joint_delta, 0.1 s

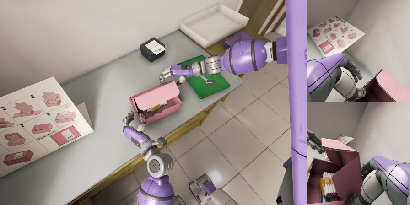R joints 120 56 -128 91 36 24 56, 564 -162 901, 22 51 -83, 60 60 53, 45, tips 16 18 124, 21 78 126, 4 78 125, -12 78 122. L joints 25 17 -38 124 -47 -56 130, 502 52 920, 78 -54 -30, -60 -80 -11, 23, tips 15 -27 124, 21 -65 125, 4 -65 126, -12 -64 121. Torso joints 418. Base. Camera 243 101 1453, 44 -24 -87, -56 -83 -6

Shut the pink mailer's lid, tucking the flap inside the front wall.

R484496506491503503490510t497487501i500496500r500500500 L498551518535548495481505t500503500i500496500m500496500r500494500 B500500500
